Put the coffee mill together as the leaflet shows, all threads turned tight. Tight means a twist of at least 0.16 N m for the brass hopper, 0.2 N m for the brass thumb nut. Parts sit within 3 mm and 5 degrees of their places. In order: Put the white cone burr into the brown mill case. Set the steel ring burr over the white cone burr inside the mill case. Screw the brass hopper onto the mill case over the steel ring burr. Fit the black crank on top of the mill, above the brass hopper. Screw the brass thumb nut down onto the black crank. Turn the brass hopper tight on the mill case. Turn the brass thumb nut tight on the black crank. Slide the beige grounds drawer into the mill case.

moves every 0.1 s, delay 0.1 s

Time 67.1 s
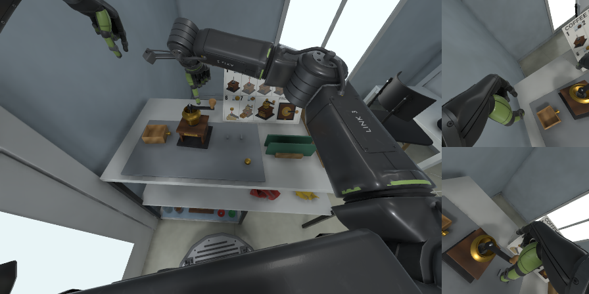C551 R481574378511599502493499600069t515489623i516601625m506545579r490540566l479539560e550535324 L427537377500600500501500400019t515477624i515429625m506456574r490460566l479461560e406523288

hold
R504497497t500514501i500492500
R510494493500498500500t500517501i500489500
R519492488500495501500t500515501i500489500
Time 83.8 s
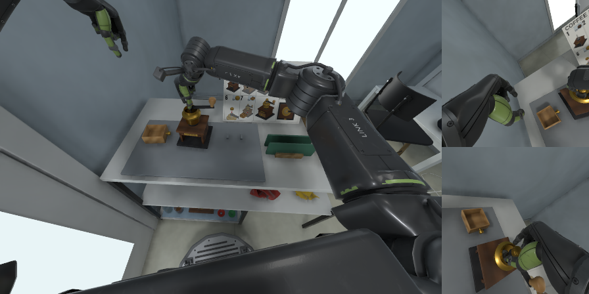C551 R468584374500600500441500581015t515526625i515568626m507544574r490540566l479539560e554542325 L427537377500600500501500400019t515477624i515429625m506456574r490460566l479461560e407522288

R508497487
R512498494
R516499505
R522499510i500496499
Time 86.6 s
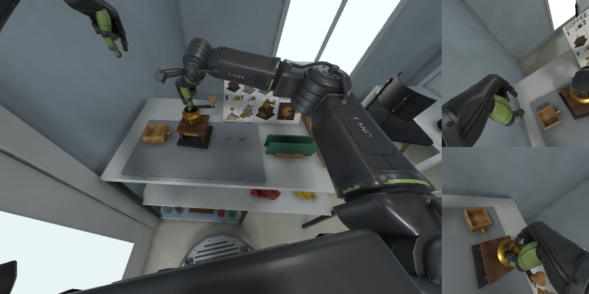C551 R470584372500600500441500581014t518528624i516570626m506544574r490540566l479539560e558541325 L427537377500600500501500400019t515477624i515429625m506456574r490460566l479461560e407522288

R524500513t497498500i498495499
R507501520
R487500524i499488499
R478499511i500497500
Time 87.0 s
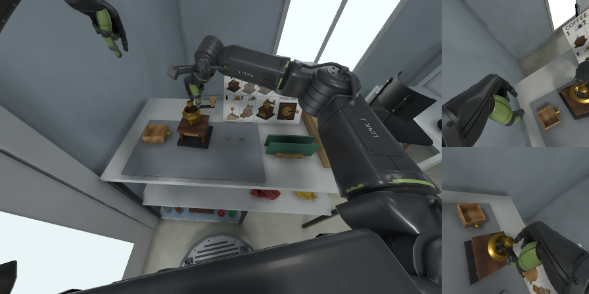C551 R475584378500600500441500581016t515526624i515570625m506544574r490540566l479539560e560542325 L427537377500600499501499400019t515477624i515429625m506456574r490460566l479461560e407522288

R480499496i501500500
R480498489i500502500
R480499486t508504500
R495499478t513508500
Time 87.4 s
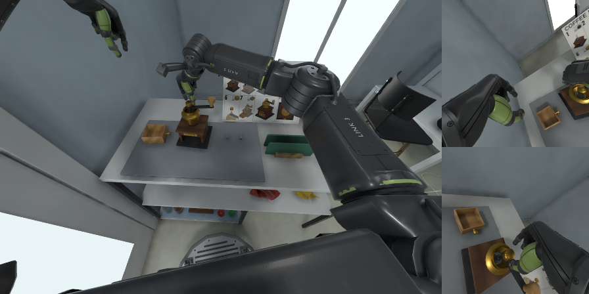C551 R467584380500600500442501581022t505519624i515568625m507544574r490540566l479539560e550542325 L427537377500600500501500400019t515477624i515429625m506456574r490460566l479461560e406522288

R513499473t512512500
R522499486t504506500e526504501
R521499502t498501500
R522499510t497498500
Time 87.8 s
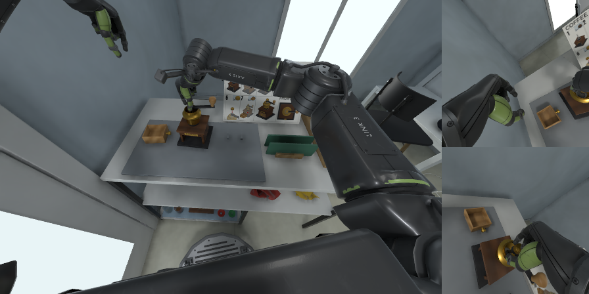C551 R470584372500600500441500581015t518527624i515570626m506544574r490540566l479539560e558542325 L427537377500600500501500400019t515477624i515429625m506456574r490460566l479461560e407522288

R524500513i499496499
R507501520i499492499
R487500524i500488499
R478499511i500497500
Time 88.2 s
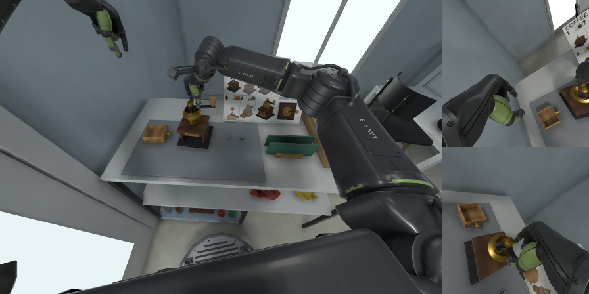C551 R475584378500600500441500581017t516525624i515570625m506544574r490540566l479539560e560543325 L427537377500600499501499400019t515477624i515429625m506456574r490460566l479461560e407522288

R480499496
R480499489i500502500
R479499488t508506500
R491499485t512510500
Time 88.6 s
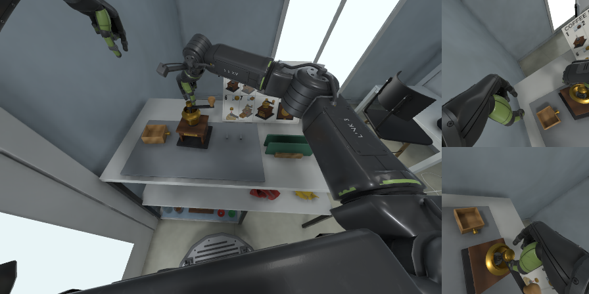C551 R466584379500600500441500581025t506516624i515568625m506544574r490540566l479539560e548542325 L427537377500600500501500400019t515477624i515429625m506456574r490460566l479461560e406522288

R505499485t512515499
R510499491
Rt499501500
Rt497497500
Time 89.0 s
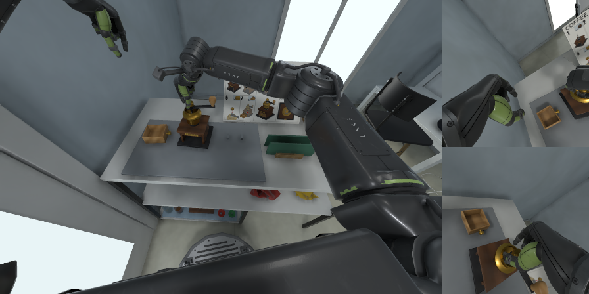C551 R468584375500600500442500581012t518529624i515568625m506544574r490540566l479539560e554542325 L427537377500600500501500400019t515477624i515429625m506456574r490460566l479461560e407522288

Rt497497501
hold
Rt499499500
R502499498
R506499492
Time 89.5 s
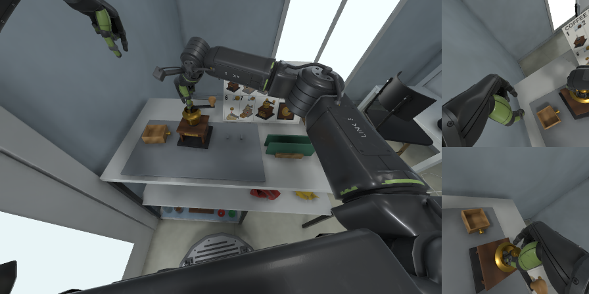C551 R468584374500600500442500581015t515526624i515568625m506544574r490540566l479539560e554542325 L427537377500600500501500400019t515477624i515429625m506456574r490460566l479461560e407522288

R511499487
R513499494
R516499505
R522499510i499495499
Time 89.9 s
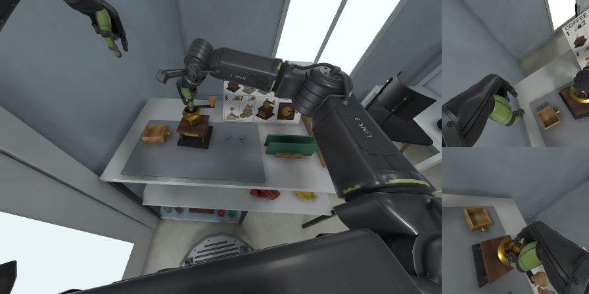C551 R470584371499600500441500581018t515525624i516573626m506544574r490540566l479539560e558542325 L427537377500600500501500400019t515477624i515429625m506456574r490460566l479461560e407522288

R524500513i499493499
R507501520i499489499
R486500524i500487498
R477499511i500498499
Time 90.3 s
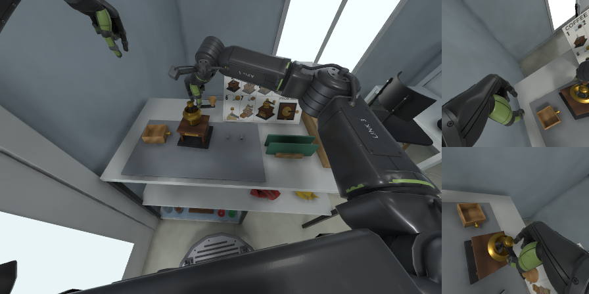C551 R476584378500600500441500581016t515525624i515569625m506544574r490540566l479539560e560543325 L427537377500600500501500400019t515477624i515429625m506456574r490460566l479461560e407522288

R480499496i500502500
R480498489
R480499486t508505501i500502501
R494499477t513508500
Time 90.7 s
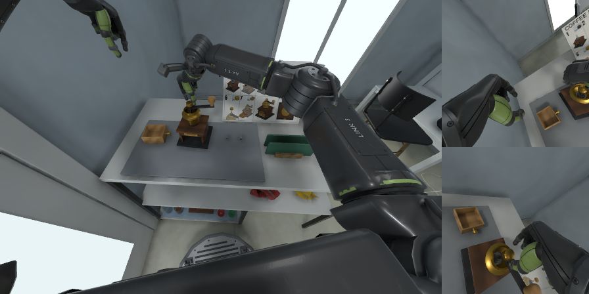C551 R468584380500600500442501581021t505519624i515567625m507544574r490540566l479539560e551542325 L427537377500600500501500400019t515477624i515429625m506456574r490460566l479461560e406522288

R512499471t515511500
R521499485t507508499
R520499501t499501500
R522499510500500500500t497498500
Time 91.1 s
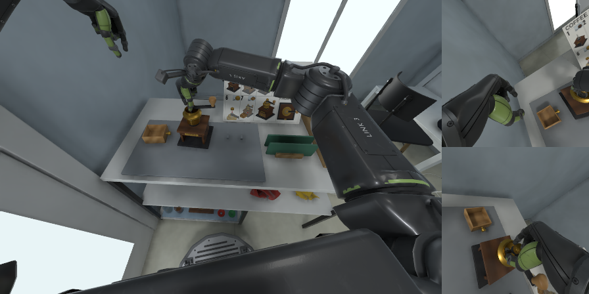C551 R471584372500600500441500581014t519527624i515570626m506544574r490540566l479539560e558542325 L427537377500600500501500400019t515477624i515429625m506456574r490460566l479461560e407522288

R524500514t497498500
R509501522i498496499
R490501527t499499500
R479499512
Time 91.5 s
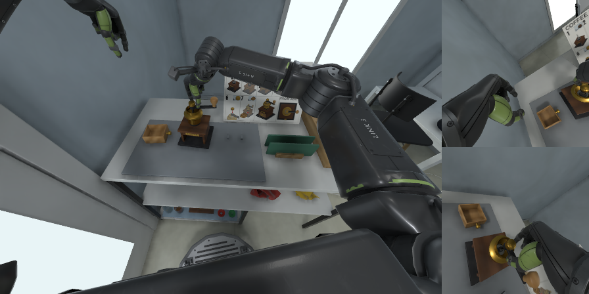C551 R474584379499600500441500581015t516526624i515569626m506544574r490540566l479539560e556543325 L427537377500600500501500400019t515477624i515429625m506456574r490460566l479461560e407522288

R480499496i500500499
R479499489i500501500
R479499486t507506500
R494499477t513508500
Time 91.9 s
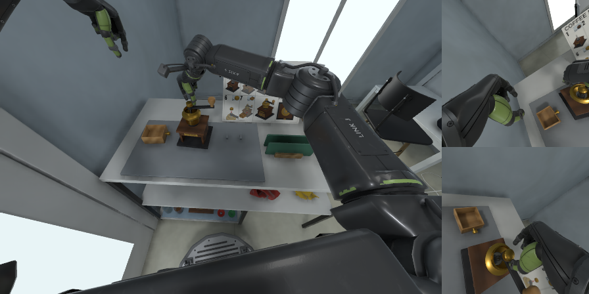C551 R467584379500600500441500581022t505519624i515568625m507544574r490540566l479539560e549542325 L427537377500600500501500400019t515477624i515429625m506456574r490460566l479461560e406522288

R512499471t515510500
R521498485
R521498501t500501500
R522499509t497498501i500497500
